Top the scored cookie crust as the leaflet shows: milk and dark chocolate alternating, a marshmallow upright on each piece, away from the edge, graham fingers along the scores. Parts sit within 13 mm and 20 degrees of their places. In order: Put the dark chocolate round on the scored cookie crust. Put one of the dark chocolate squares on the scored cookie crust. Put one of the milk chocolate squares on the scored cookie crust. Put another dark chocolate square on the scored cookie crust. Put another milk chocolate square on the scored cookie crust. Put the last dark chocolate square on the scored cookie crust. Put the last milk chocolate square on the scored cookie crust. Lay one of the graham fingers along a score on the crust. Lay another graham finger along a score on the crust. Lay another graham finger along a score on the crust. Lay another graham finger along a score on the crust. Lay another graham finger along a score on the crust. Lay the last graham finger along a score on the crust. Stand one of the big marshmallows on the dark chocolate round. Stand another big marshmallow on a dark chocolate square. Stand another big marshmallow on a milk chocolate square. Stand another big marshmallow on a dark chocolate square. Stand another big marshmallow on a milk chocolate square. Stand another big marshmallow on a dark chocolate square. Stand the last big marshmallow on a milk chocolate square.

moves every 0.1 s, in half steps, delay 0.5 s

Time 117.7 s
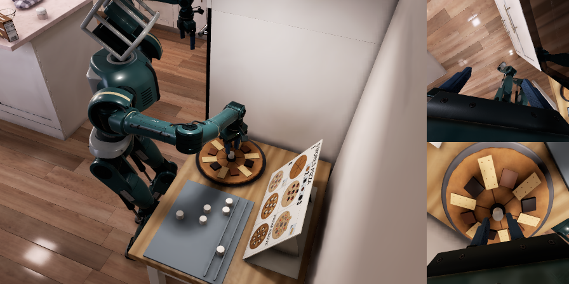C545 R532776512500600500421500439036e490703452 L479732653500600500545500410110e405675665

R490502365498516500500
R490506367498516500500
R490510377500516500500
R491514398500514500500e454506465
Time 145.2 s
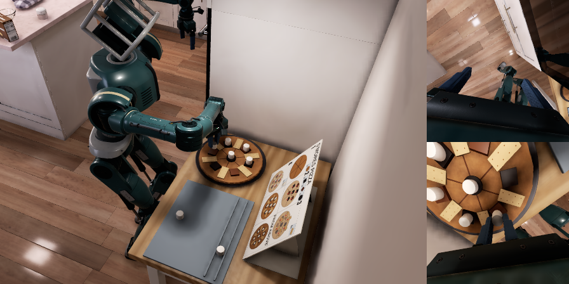C545 R513778522500600500421500439022e491702453 L479732653500600500545500410110e405675665

hold
R500498500
R500488500
R500476500
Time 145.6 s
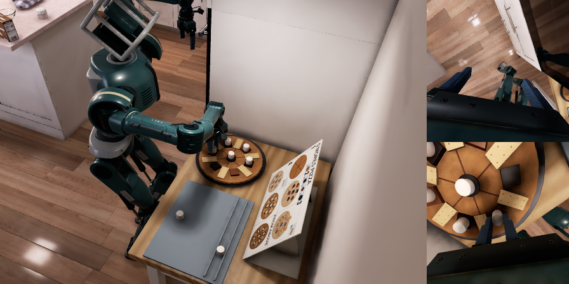C545 R513784522499600500421500439028e492704454 L479732653500600500545500410110e405675665

R500466500e495472497
R500462500500500500503e496472499
R499474496
R495490487
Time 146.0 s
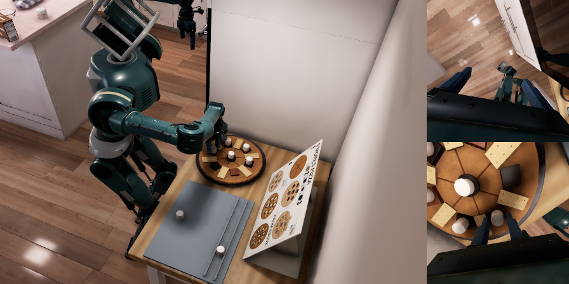C545 R513784522499600500421499439036e492705454 L479732653500600500545500410110e405675665

R487500466
R479500441
R468500415
R459500392
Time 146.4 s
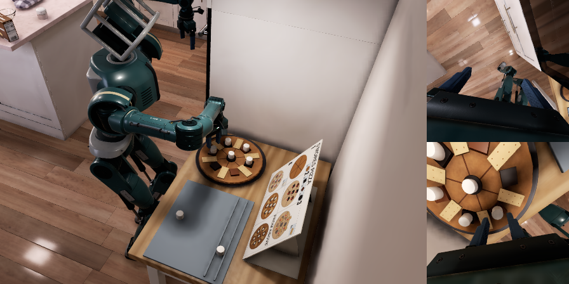C545 R513776522500600500421500439039e491700453 L479732653500600500545500410110e405675665

R454500379
R453500373e390504403
R450500370e375510412
R450500371e363520421
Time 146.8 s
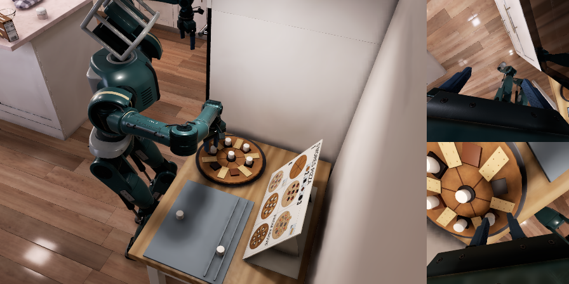C545 R508776510500600500421500439039e484699442 L479732653500600500544500410110e405675665

R452500371e358530438
R452500371e356536455
R453506375
R457510382
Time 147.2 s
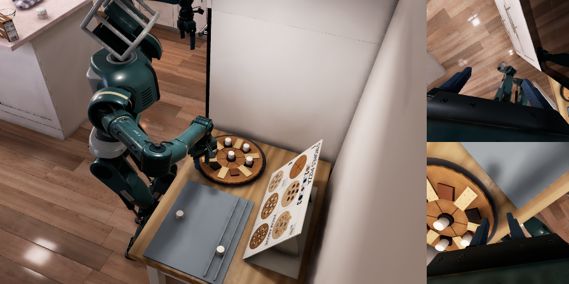C545 R500776487500600501421500439039e468700426 L479732652500600500544500410110e405675665

R465514403
R472514424
R481514451
R489512470
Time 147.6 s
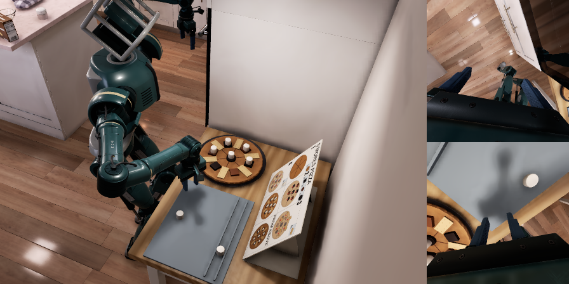C545 R490776460500600501421501439039e437706412 L479732653500600500545500410110e405675665

R497510486
R499508496
hold
hold
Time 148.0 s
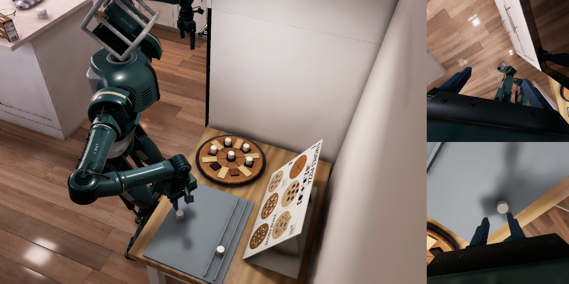C545 R482779440500600500421500439039e414714411 L479732653500600500545500410110e405675665

hold
R500514500500500498500
R500530500500500498497
R498534500
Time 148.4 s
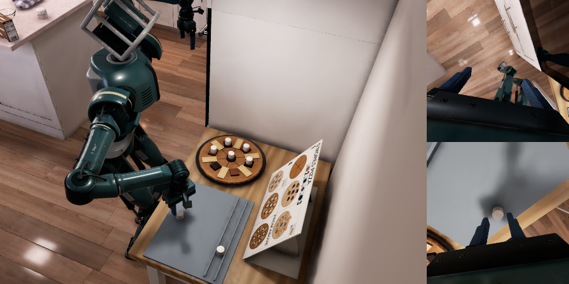C545 R482781439499600500421500439039e413714411 L479732653500600500545500410110e405675665

R500528500
R500520500500500500497
R500512500
R500506500500500500497
hold
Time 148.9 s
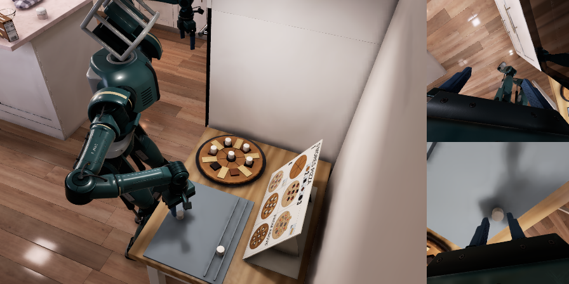C545 R482784439500600500421500439039e413714411 L479732653500600500544500410110e405675665

R500500500500500500497
hold
R500498500500500500497
hold
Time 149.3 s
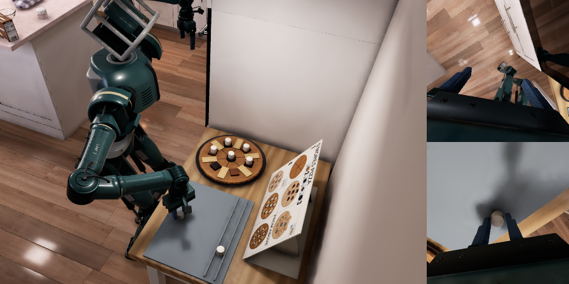C545 R482789439500600500421500439033e415714411 L479732653500600500545500410110e405675665

R500500500
R500498500500500500497
R500488500
R500476502
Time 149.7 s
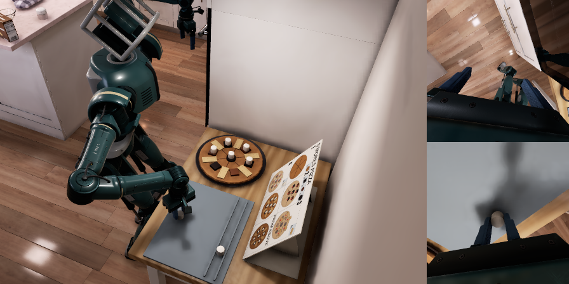C545 R482789439500600500421500439027e415714411 L479732653500600500545500410110e405675665

R503466505
R507460513500500500497
R516462529500500500496
R529466551500500500508
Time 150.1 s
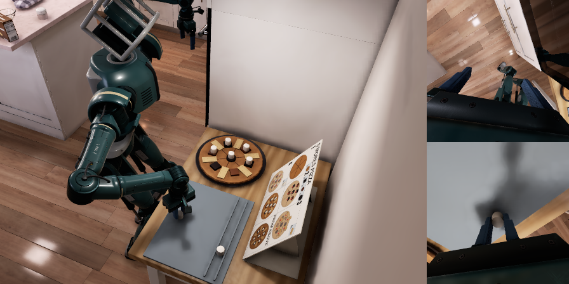C545 R482788439500600500421500439024e415714411 L479732653500600500545500410110e405675665

R543474577
R553480597500500500508
R560486608
R563488615502500500500e640462536
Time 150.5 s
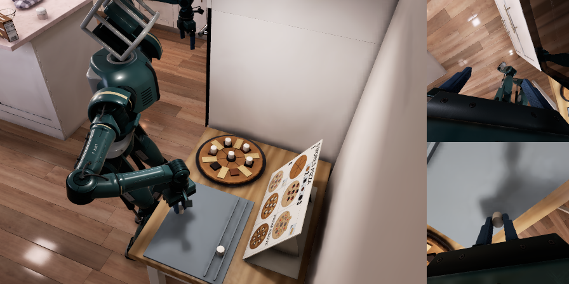C545 R483780442500600500421500439022e416713411 L479732652500600500545500410110e405675665

R563494615e635464547
R563496615e629472561
R561500614e619486569
R557502606e604490574
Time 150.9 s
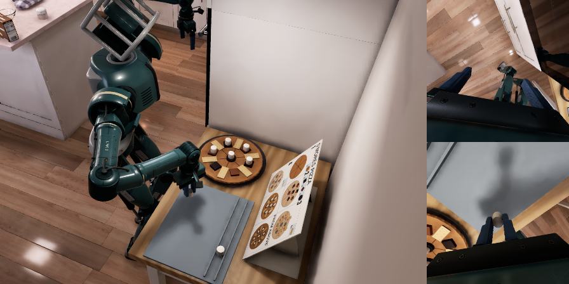C545 R492776458500600499421500439021e431709411 L479732652500600500545500410110e405675665

R549500586
R536500564
R523500540
R513500524
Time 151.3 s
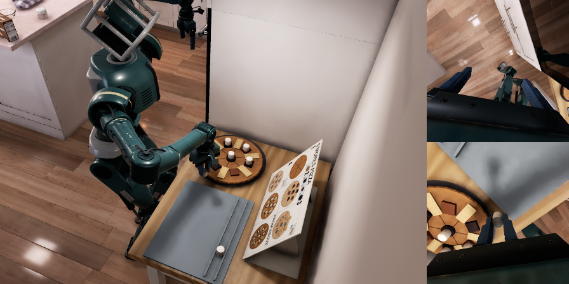C545 R507774485500600499421499439021e466701425 L479732653500600500545500410110e405675665

R508502511
R503506504
hold
R500502498
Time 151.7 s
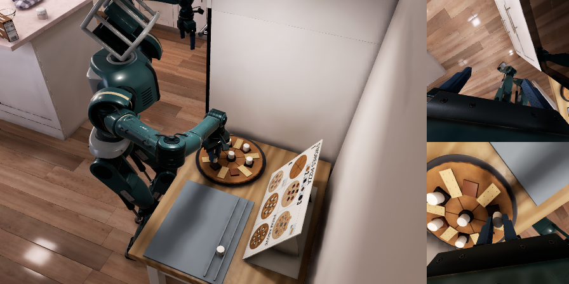C545 R514774499500600500421500439021e478701435 L479732653500600500545500410110e405675665

hold
hold
R502516498
R501534496
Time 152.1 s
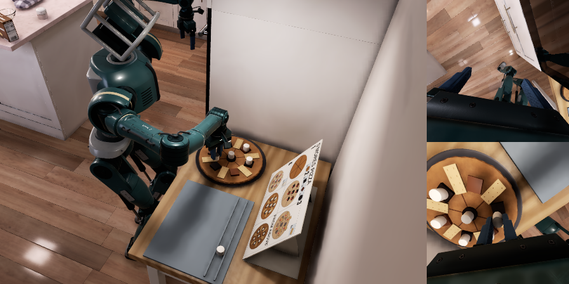C545 R516775502500600500421500439021e480701438 L479732653500600500545500410110e405675665

R501538496
R500532498
R500522500
R500514500498500500515
R500506500
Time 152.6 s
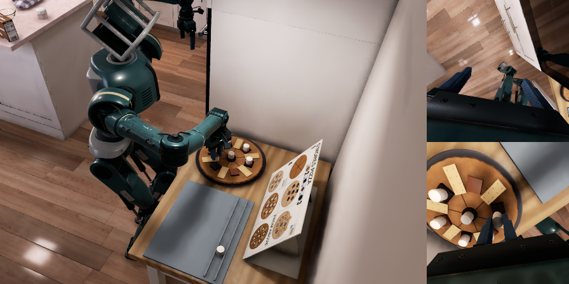C545 R516777501500600500421500439021e481703438 L479732653500600500545500410110e405675665

R500502500500500500500
hold
R500498500
R500488500
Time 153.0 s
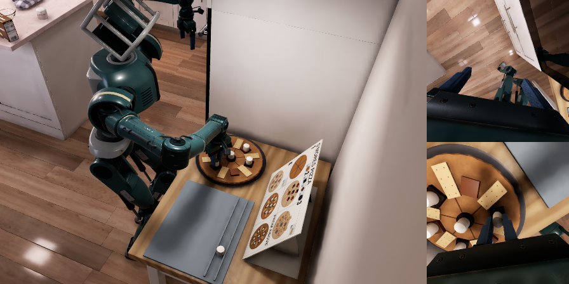C545 R516783501500600500421500439021e481706438 L479732653500600500545500410110e405675665

R500476500
R500466500
R500462500500500500503
R501474494
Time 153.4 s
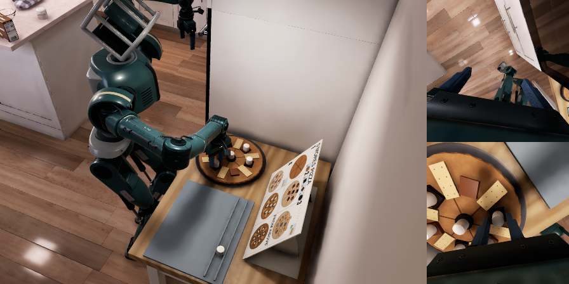C545 R516784501500600500421500439036e482706438 L479732653500600500545500410110e405675665

R499490486e490488490
R501500465
R502500442
R504500413
